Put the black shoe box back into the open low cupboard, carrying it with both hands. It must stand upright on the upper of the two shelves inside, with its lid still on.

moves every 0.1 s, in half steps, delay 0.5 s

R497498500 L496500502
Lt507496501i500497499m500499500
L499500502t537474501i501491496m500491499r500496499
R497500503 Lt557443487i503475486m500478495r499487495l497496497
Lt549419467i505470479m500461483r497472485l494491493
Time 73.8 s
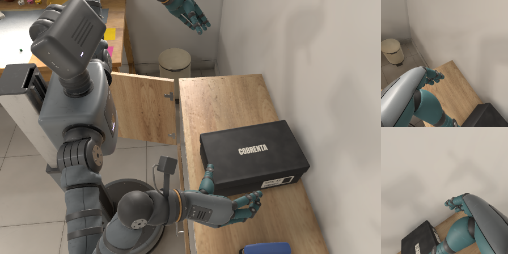C553 R521638319550545574582502443096t515488623i521606624m504606625r487607622l472604602e442671279 L508628449560566455476461411096t515512623i521394624m504394625r487393622l472396602e415602479

Lt509413453i504473478m500465479r496470480l490484486
Lt485440464l491484485
Lt480470482m501492491r498490491l494490489
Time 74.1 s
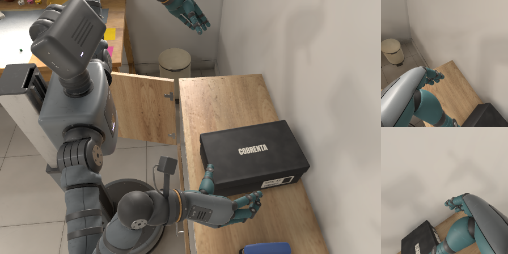C553 R521638319550545574582502443096t515488623i521606624m504606625r487607622l472604602e442671279 L508628449560566455476461411096t528505625i521391623m504391625r487392621l472396602e415602479

Lt487489494i501495494r499495495l497495494
Lt493495497l498496495
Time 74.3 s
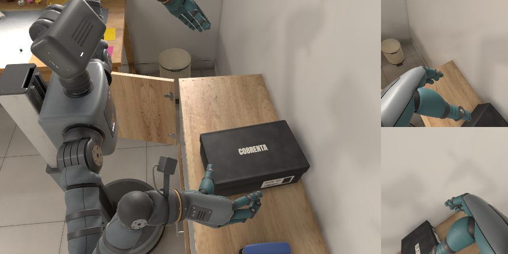C553 R521638319550545574582502443096t515488623i521606624m504606625r487607622l472604602e442671280 L508628449560566455476461411073t574459612i524373613m504369619r486378616l469393601e415602479

Rt507504501i500503499m500501500 Lt496497499m500499500l499497497
Rt537527501i501509496m500509499r500504499 Ll499498497
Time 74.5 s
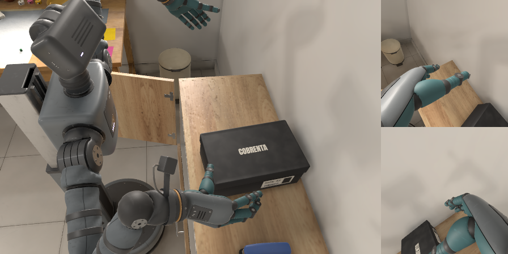C553 R521638319550545574582502443096t515488623i521606624m504606625r487607622l472604602e442671280 L508628449560566455476461411043t575416586i526363605m504352607r484362605l465385595e415602479

Rt558557487i503525486m500522495r499513495l497504497 Ll500498497
Rt549581466i505530479m500538483r497528485l494509493 Ll500500499
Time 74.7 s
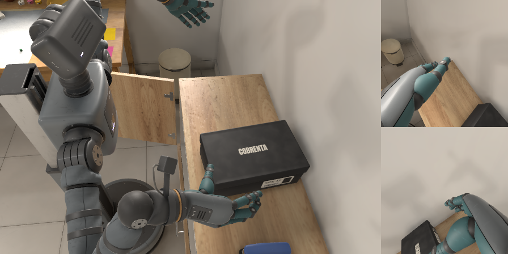C553 R521638319550545574582502443096t515488623i521606624m504606625r487607622l472604602e442671280 L508628449560566455476461411030t560399576i526360602m505347602r483356599l461380589e415602479

Rt509586453i504527478m500535479r496530480l490516486
Rt486560464r496521484l491516485 Ll500501501
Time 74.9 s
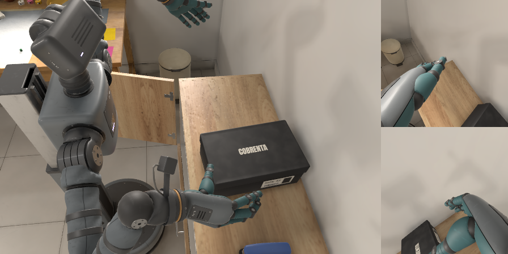C553 R521638319550545574582502443096t515488623i521606624m504606625r487607622l472604602e442671280 L508628449560566455476461411028t557397575i526360601m505347602r483355598l460378587e415602479

Rt481531481m501508492r498510490l494511489
Rt487512493i501505494m501503497r499505495
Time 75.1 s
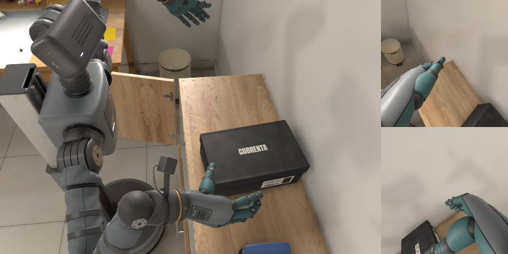C553 R521638319550545574582502443094t540503625i522611622m504612625r487609621l472605602e442671280 L508628449560566455476461411028t556396575i526360601m505346602r483355597l460377585e415602479

Rt492504499l499503496
R499500507t495502500m500501499 L496502505498502499500
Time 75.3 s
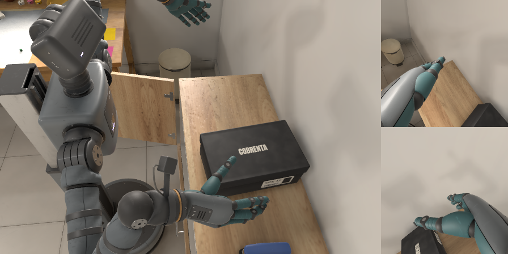C553 R521638319550545574582502443063t579557603i525632609m504639615r485628612l468609600e442671280 L508628449560566455476461411028t556396575i526360601m505346602r483355597l460377584e415602479

R504502514501500498500t498501500 L494508508498504496500
R513506529504500498500 L491522514498508493500
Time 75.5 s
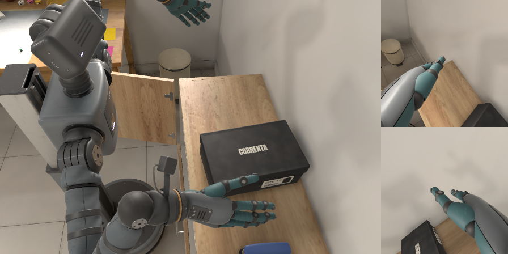C553 R521638319550545574582502443033t566597577i526639602m504651604r483642601l462619590e442671280 L508628449560566455476461411028t556396575i526360601m505346602r483355597l460377585e415602479

R520512545505500497500 L489534519493512489500
R528518557508500494500t501500500 L487544525492518485500
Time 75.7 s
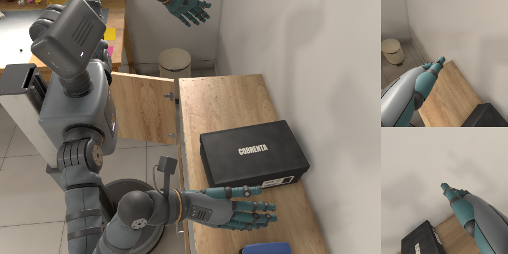C553 R521638319550545574582502443028t559603574i526640601m505653602r483645598l461622587e442671280 L508628449560566455476461411028t556396575i526360601m505346602r483355597l460377585e415602479

R534524565511500493500 L485554524491522482500
R529522556509500495500t501499500 L487550515492520485500
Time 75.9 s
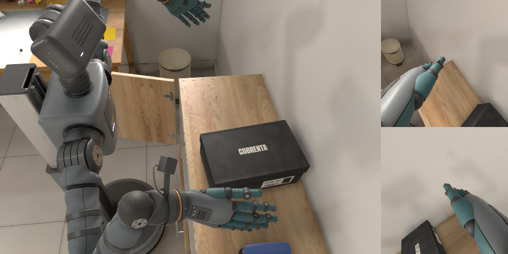C553 R521638321550545574582502443028t556604575i526640601m505653602r482645597l461622587e442671279 L508629450560565453474461412028t556396575i526360601m505346602r483355597l460377585e415603481

R519516534507500495500t499500500 L492536506493514489500
R512512520507500495500t498501500 L493524502496510492500
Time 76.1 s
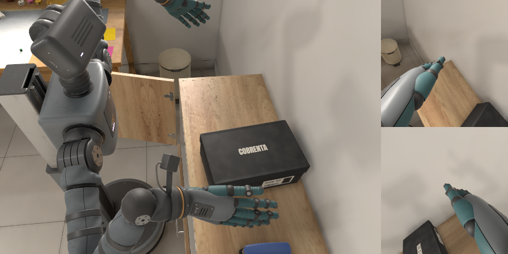C553 R524639325551543575582503443028t556604574i526640601m505653602r482645597l461622587e442670279 L507632451560562449468460414028t556396575i526360601m505346602r483355597l460377585e413608486

R510512516 L494520501498510493500
R510510516503500497500t498501500 L495522503497510495500
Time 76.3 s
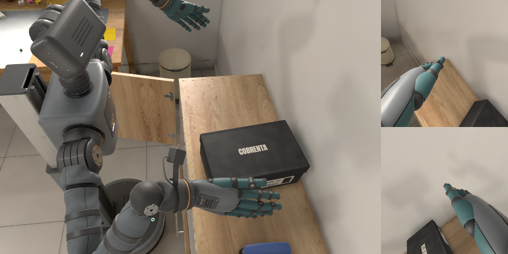C553 R527641330552539576582503443028t557604574i526640601m505653602r482645597l461622587e443668279 L506637453560557444461460417028t556396575i526360601m505346602r483355597l460377585e411620494

R510510516504500495500 L494524501497510495500
R512514517507500495500t501499500 L496528492496512492500
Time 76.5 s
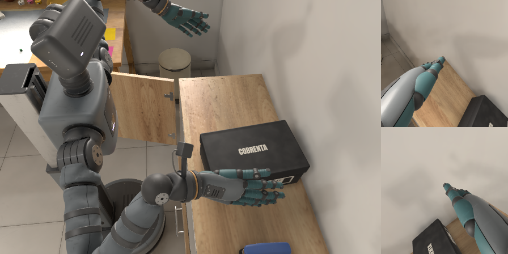C553 R530643336552536577582503443029t558603574i526640601m505653602r482645597l461622587e443666278 L505642454559552438453460422028t556396575i526360601m505346602r483355597l460377585e411630498

R516520518507498495500t501500500 L498532490493514489500
R516520518505498494500 L496536492492514491500
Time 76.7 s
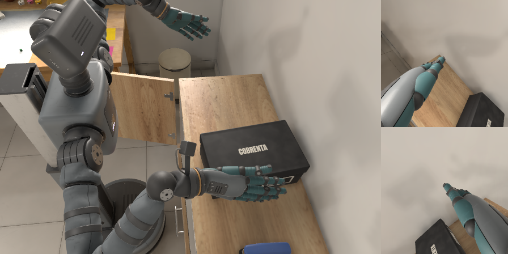C553 R532645338552534578582503443028t556604574i526640601m505653602r482645597l461622587e443665278 L505644454558550435449460424028t556396575i526360601m505346602r483355597l460377585e412638501

R514522517506498492500 L497542487493514489500
R519534518509496492500t499500500 L501554474490520484500
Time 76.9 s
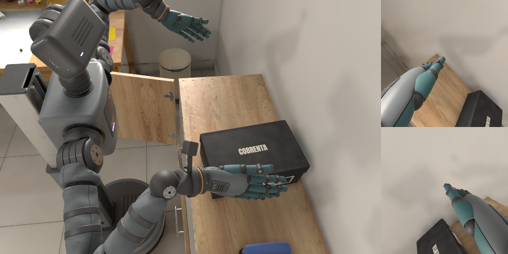C553 R533646340553532579583503444027t555604574i526640601m505653602r482645597l461622587e444665278 L504646454556547432445460427028t556396575i526360601m505346602r483355597l460377585e419652503

R523546516512494492500 L506564458487522481500
R522552511514492493500 L513570443487520481500
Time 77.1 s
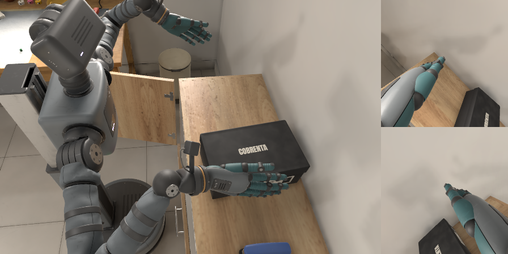C553 R535648342553529580583503444028t556604574i526640601m505653602r482645597l461622587e445667279 L504649453554544429440461430028t556396575i526360601m505346602r483355597l460377585e427668501

R518550500514490493500 L516568430488518483500
R512548495512490495500 L519560424490514484500
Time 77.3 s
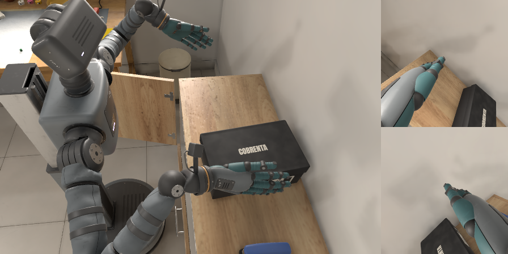C553 R538651345553525581583501445028t556604574i526640601m505653602r482645597l461622587e447671281 L504655452551539423433462436028t556396575i526360601m505346602r483355597l460377585e428678497

R509548492511488499500 L524554421490508484500
R506546492512486502500 L528552419490504487500
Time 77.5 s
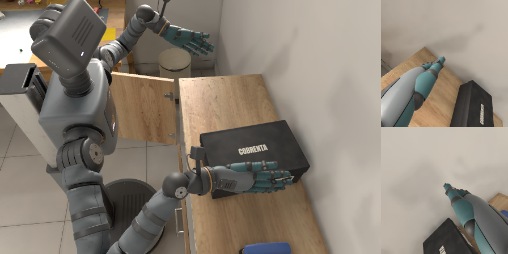C553 R540655347552520583585501447028t555604574i526640601m505653602r482645597l461622586e448677283 L505662447547531417425464444028t556396575i526360601m505346602r483355597l460377585e426691491

R505538491510488501500 L526544425492500488500
R501528493507492501500 L520532441494498492500
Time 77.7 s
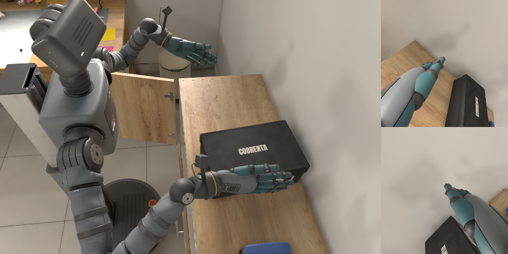C553 R542660348549516585586502450028t555604574i526640601m505653602r482645597l461622586e447681284 L507667441544526414421466449028t556396575i526360601m505346602r483355597l460377585e424700483

R500518497506492502500l499501498 L516524456497498495500
R499514502506492502500 L514520462497498495500
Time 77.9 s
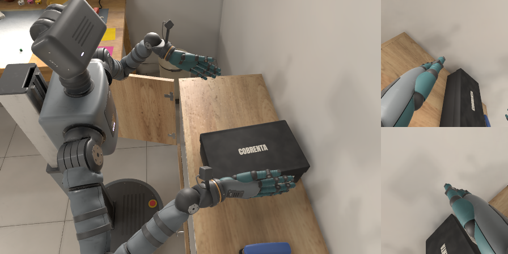C553 R544666347545510589589503455028t555604574i526640601m505653602r482645597l461622586e445682284 L510675430541518411415471455028t556396575i526360601m505346602r483355597l460377585e423707476

R499516494504494501500 L514518462495498496500
R499516494504494501500 L514518462495498496500
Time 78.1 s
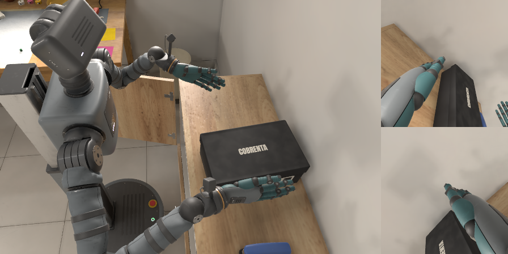C553 R544670347541508591591505459028t555604574i526640601m505653602r482645597l461622586e444678282 L512679424541514410414472457028t556396575i526360601m505346602r483355597l460377585e422712469

R497516495505494504500 L512518463497496495500
R495518496503494505500e511476499 L510516466
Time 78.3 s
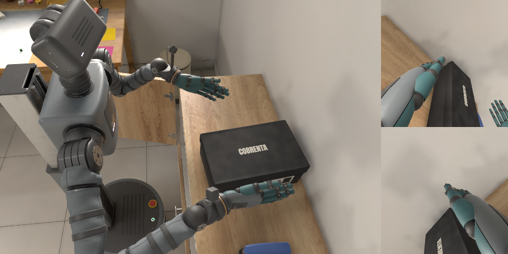C553 R545673346537505593593507463028t555604574i526640601m505653602r482645597l461622586e445674281 L515682416542511410414475457028t556396575i526360601m505346602r483355597l460377585e423714464

R495516496503494503500 L509510474497498497500
R496508499502496501500 L506506484497498497500
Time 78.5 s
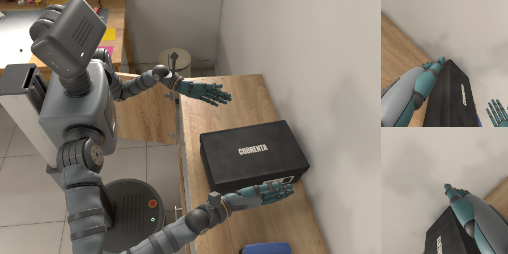C553 R545675345535503594593508465028t555604574i526640601m505653602r482645597l460621587e446667279 L517684412543509410413475456028t556396575i526360601m505346602r483355597l460377585e423716459

hold
L499502502
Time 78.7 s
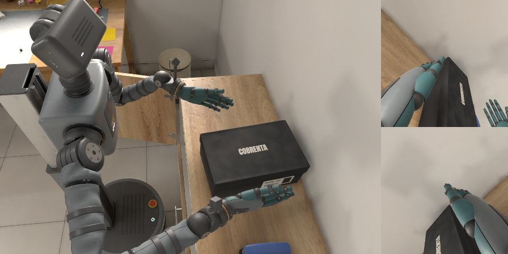C553 R545676344533501594594509467028t555604574i526640601m505653602r482645597l460621587e448663279 L519686407544507411414477456028t556396575i526360601m505346602r483355597l460377585e423718454

hold
hold
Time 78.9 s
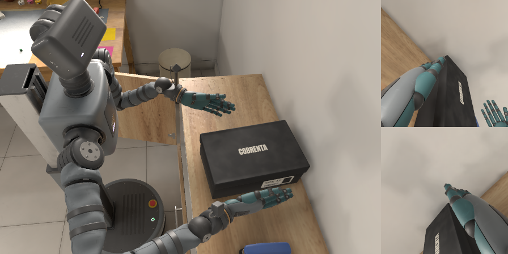C553 R545678343531500595595511469028t555604574i526640601m505653602r482645597l460621587e448661279 L520688404545506411414477455028t556396575i526360601m505346602r483355597l460377585e423719450

hold
hold
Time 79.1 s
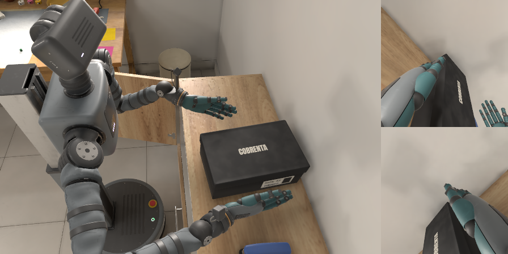C553 R545678343530500595595512470028t555604574i526641601m505653602r482645597l460621587e449661279 L520688403545505411414477455028t556396575i526360601m505346602r483355597l460377585e423719449

R496498505 L495498503
R495498506
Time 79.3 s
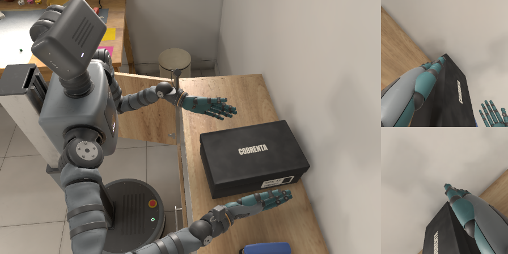C553 R545678343530500595595512470028t555604574i526641601m505653602r482645597l460621587e449661279 L520688403545505411414477455028t556396575i526360601m505346602r483355597l460377585e423719449

L497498503
hold
hold
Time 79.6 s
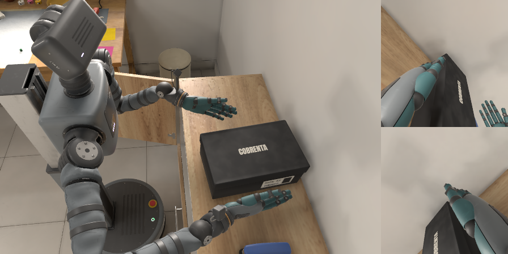C553 R545679343530500595595512470028t555604574i526641601m505653602r482645597l460621587e449661279 L520688403545505411414477455028t556396575i526360601m505346602r483355597l460377585e423719449

R495506503500498500500 L498504499
R492514506500496500500 L501508493e500498503
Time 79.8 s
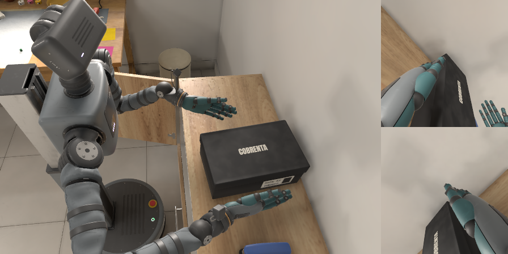C553 R544679344530500595595512470028t555604574i526641601m505653602r482645597l460621587e449661279 L520688403545505411414477455028t556396575i526360601m505346602r483355597l460377585e423719449

R488526511499494502500 L506516487500498497500e499498504
R483538517499492502500 L510522482501496496500e498500496
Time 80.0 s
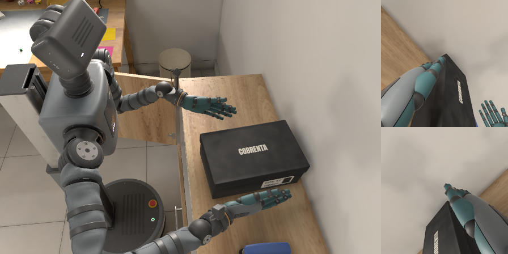C553 R544679344530500595595512470028t555604574i526641601m505653602r482645597l460621587e448661279 L520688403545505411414477455028t556396575i526360601m505346602r483355597l460377585e423719449

R476552522499488504500 L512532476501496496500e499504486
R471562528499484504500 L515536473499496494500e500504484
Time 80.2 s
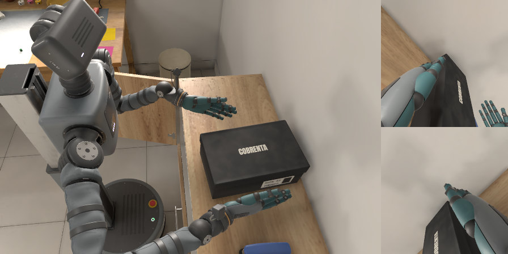C553 R544680344529500596595512471028t555604574i526641601m505653602r482645597l460622587e449661279 L520689403545505411414477455028t556396575i526360601m505346602r483355597l460377585e423719449

R472564534499486504500 L514538470499496494500e501502483
R472562537499488504500 L514538467501496496500e504502480
